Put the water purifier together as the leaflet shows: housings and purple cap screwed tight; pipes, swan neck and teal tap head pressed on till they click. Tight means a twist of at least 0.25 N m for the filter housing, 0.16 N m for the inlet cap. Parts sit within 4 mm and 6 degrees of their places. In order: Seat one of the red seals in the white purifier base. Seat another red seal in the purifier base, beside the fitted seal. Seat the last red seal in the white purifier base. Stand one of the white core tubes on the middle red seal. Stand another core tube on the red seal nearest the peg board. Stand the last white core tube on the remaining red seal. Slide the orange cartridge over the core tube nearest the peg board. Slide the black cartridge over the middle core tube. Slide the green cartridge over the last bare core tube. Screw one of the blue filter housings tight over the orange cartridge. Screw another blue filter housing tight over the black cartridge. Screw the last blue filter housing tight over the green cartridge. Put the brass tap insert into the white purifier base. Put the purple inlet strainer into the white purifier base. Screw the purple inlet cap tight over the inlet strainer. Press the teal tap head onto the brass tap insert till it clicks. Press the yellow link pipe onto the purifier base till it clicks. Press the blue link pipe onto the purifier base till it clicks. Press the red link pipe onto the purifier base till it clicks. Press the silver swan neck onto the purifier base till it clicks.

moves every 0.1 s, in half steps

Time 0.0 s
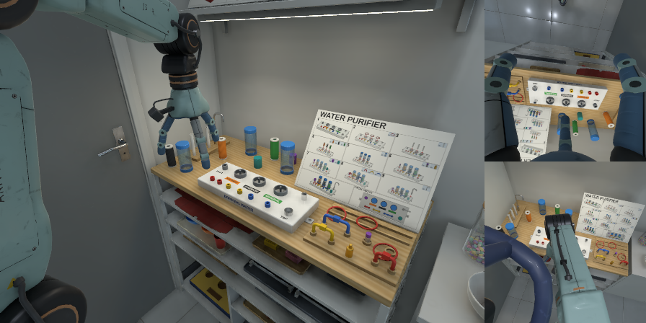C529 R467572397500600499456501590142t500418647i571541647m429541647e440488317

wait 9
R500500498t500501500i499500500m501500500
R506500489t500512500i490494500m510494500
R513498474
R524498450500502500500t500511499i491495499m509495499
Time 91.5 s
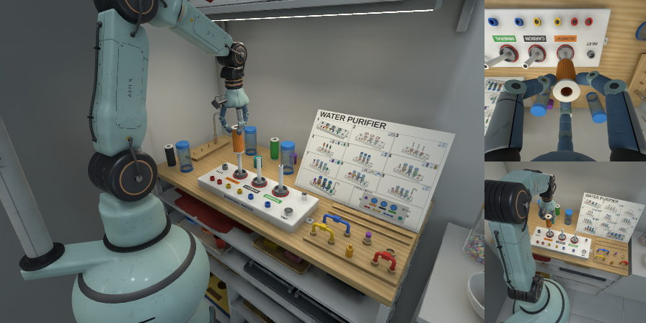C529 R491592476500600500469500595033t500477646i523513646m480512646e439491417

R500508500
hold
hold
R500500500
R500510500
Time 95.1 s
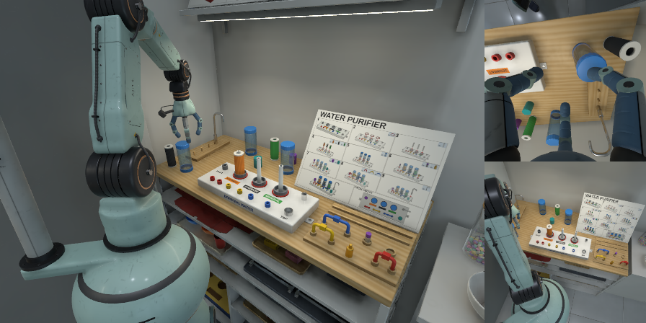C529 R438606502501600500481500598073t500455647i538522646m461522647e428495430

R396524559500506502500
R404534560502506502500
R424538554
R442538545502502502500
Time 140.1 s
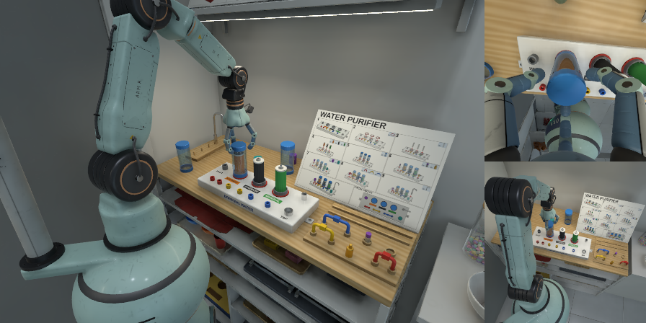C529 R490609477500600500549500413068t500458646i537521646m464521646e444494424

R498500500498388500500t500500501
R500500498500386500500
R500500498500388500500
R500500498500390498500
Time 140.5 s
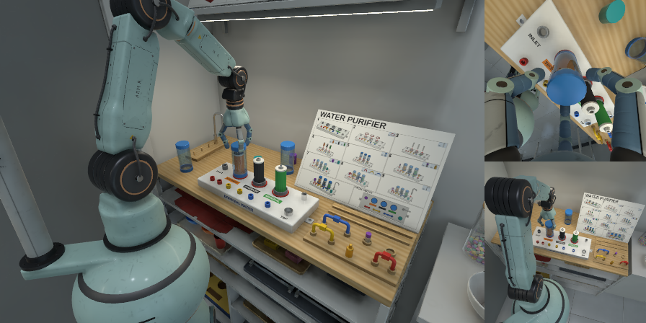C529 R490609476500600500598500481068t500458647i536522646m464521646e444494424

R500500500500386498500
R500500498498388500500
R500500498498388500500
R500500498498386500500
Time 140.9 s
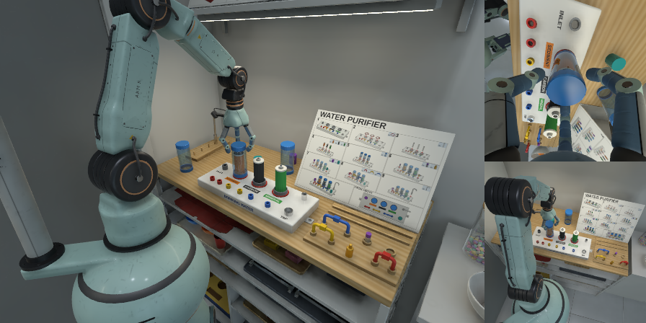C529 R490609476500600500579500561068t500458647i536522646m464521646e444494424

R500500500498388500500
R500500500500388500500
R502500500500388500500
R502500498498388500500
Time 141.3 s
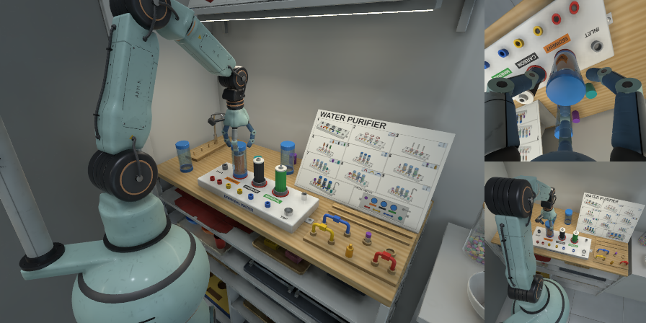C529 R491609476500600500505500600068t500458647i536522646m464521646e444494424

R500500500498388498500
R500500500500388498500
R500500500500386500500
R502500500498386500500
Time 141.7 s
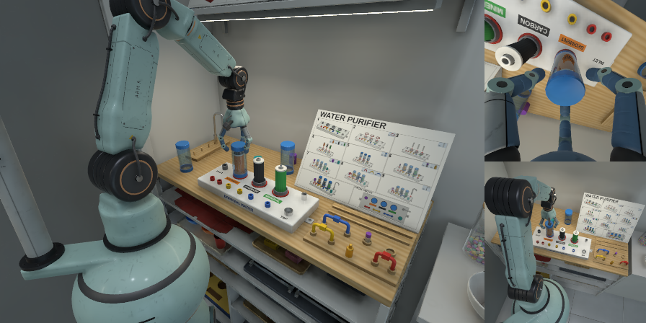C529 R491609476500600500428500569068t500458647i536522646m464521646e444494424

R502500502498392500500
R500500502500410500500
R500500500500434498500
R500500500500464498500
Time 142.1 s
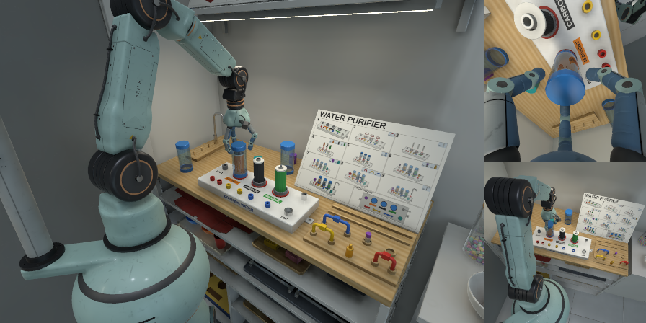C529 R491609476500600500401500515068t500458647i536522646m464521646e444494424

hold
R500500500500498500500
hold
hold
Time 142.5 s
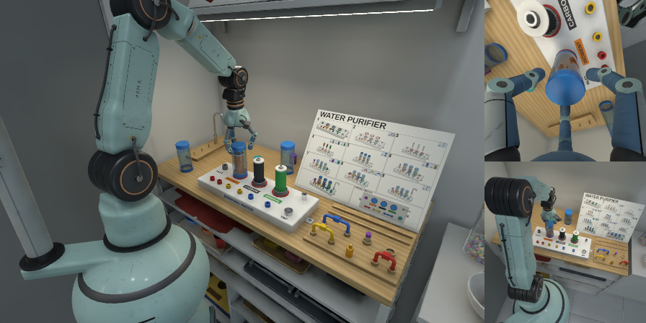C529 R491609476500600500401500513068t500458647i536522646m464521646e444494424

R500500500500504500500t500506500i495497501m505497501
R500500500500506500500t500503499i498498500m502499500
R500500500500508500500t500510498i489493498m511494498
R500500500500512500500t500505500i496497500m504498500
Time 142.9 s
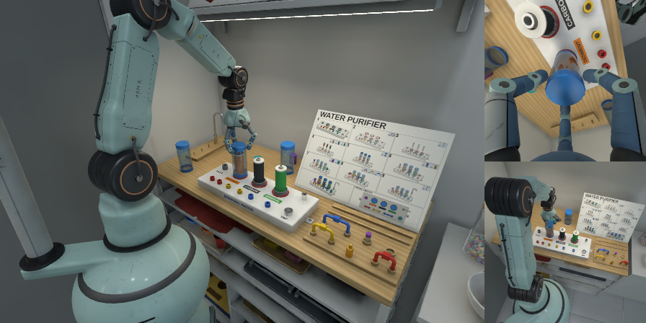C529 R491609476500600500402500518055t500465646i531518646m469518646e444494424

R500500500500530500500i496498500m504498500
R500500500500552502500t500503499i495497499m505497499
R500500498500576502500t500512496i483491494m516490494
R500502498500594500500t500520493i474486489m525484489
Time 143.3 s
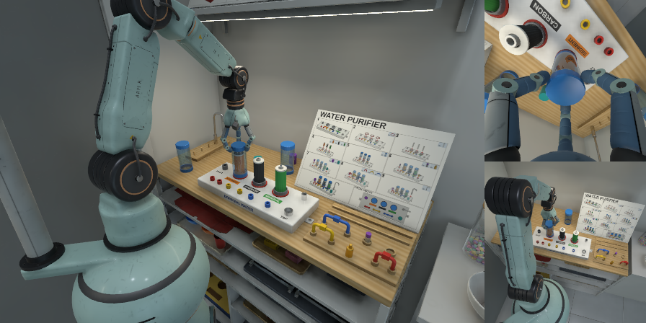C529 R491609476500600499420500561052t500467646i530517646m470518646e444494424

R498500500502606500500t500520493i473485488m527483488
R498500500502606500500m526484488
R500500498500606500500i474486488
R500500500500608502500
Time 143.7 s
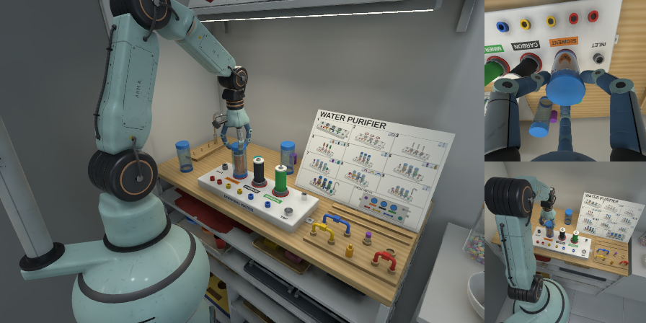C529 R491610476500600499489501599051t500467646i529517646m470517646e444494424

R498500500502608502500
R498500498502606500500
R498500500502608500500
R498500500502606500500
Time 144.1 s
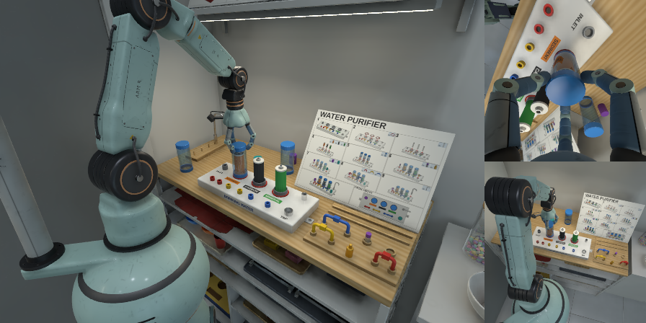C529 R490610476500600500565500576051t500468646i529517646m470517646e444494424

R498500500500604500500
R498500500500602502500
R498500500502588500500
R498500500502568500500
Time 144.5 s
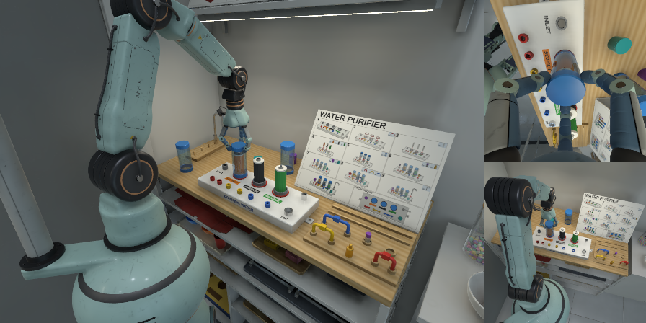C529 R490610477500600499597500522051t500468646i529517646m470518646e444494424

R498500500502554500500
R498500500500544500500
R498500500500540500500
R498500500502540500500i473487488
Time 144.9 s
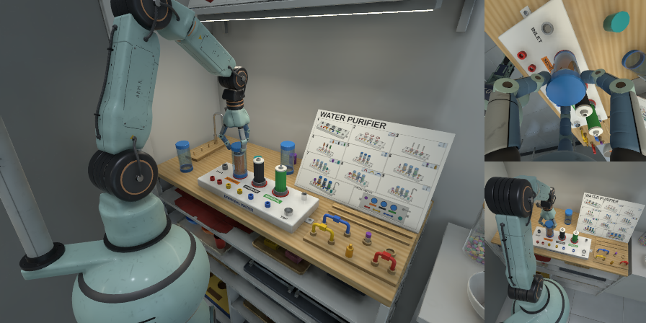C529 R490610477500600500598500481051t500468646i529517646m470518646e444495424

R498500500502540500500
R498500500500540500500
R498500500500540500500
R498500500500540500500
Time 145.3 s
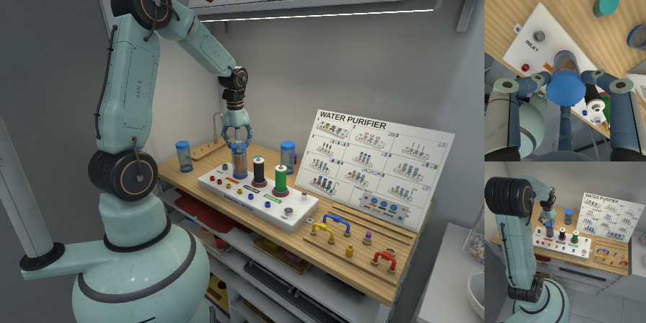C529 R490610477500600500588500452051t500468646i529517646m470518646e444495424

R498500500500542500500
R498500500502542500500
R498500500502540500500
R498500500500540500500
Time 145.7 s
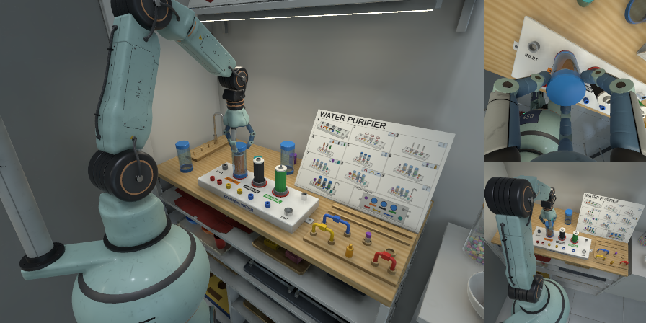C529 R491610477500600500569500427051t500468646i530517646m471518646e444495424

R498500500500542500500
R498500500500540500500
R500498500500542500500i471489487m524482488
R500498500500540500500i469491487m522481489
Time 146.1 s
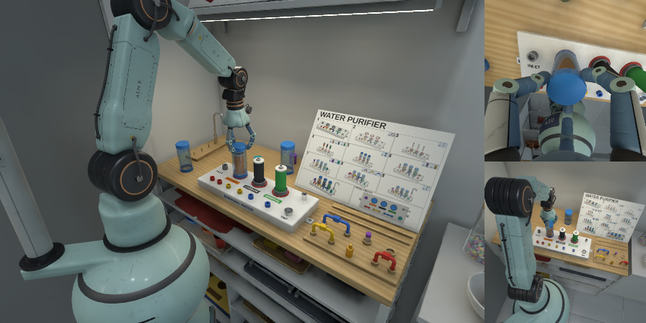C529 R490610477500600499544500410051t500468646i533515646m475521645e444495424

R500500500500486500500m520479489
Ri467493487m518478489
hold
Ri470489487m523482488
hold
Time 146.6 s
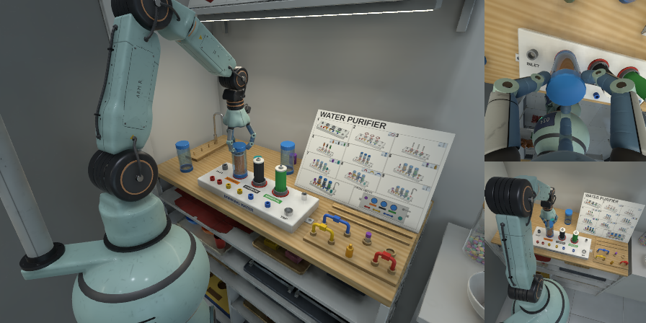C529 R491610477500600499553500415051t500468646i530517646m471518646e444495424

Rt500510497i483494495m513489495
R498498500t500501500i498499500m501499500
R498492500t500498500i501501500m498501500
R498482500t500496500i503502500m497501500
R493468503500490500500t500491500i507505500m492504500
